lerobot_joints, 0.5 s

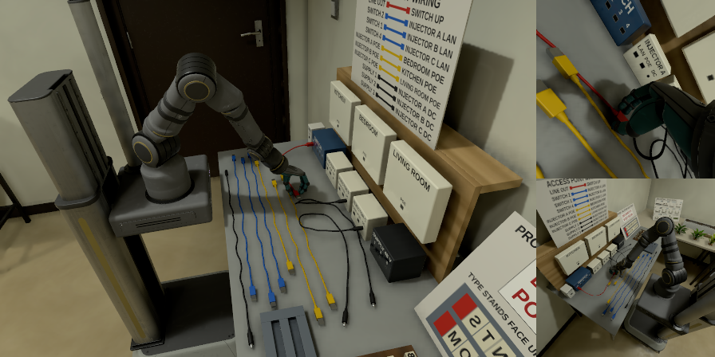R joints 38 36 40 132 -140 26 116, 456 7 764, 2 -13 -99, 99 12 0, 23, tips 13 22 104, 20 57 105, 5 57 105. Torso joints 496. Base. Camera 257 -866 1455, 10 81 -58, 98 -17 -7
{"j1.pos": 38.3, "j2.pos": 35.8, "j3.pos": 39.9, "j4.pos": 132.2, "j5.pos": -139.6, "j6.pos": 26.4, "j7.pos": 115.6, "grip.pos": 28, "thumb_x.pos": 12.6, "thumb_y.pos": 21.8, "thumb_z.pos": 104.4, "index_x.pos": 19.9, "index_y.pos": 57.1, "index_z.pos": 105.4, "middle_x.pos": 5.5, "middle_y.pos": 56.9, "middle_z.pos": 105.1, "t1.pos": 495.9, "forward.pos": 0.0, "left.pos": 0.0, "turn_left.pos": 0.0}

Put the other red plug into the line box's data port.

{"j1.pos": 38.2, "j2.pos": 35.8, "j3.pos": 39.8, "j4.pos": 132.2, "j5.pos": -139.6, "j6.pos": 26.5, "j7.pos": 115.5, "grip.pos": 0, "thumb_x.pos": 12.7, "thumb_y.pos": 29.5, "thumb_z.pos": 104.4, "index_x.pos": 20.0, "index_y.pos": 47.6, "index_z.pos": 105.5, "middle_x.pos": 5.5, "middle_y.pos": 48.1, "middle_z.pos": 105.1, "t1.pos": 495.9, "forward.pos": 0.0, "left.pos": 0.0, "turn_left.pos": 0.0}
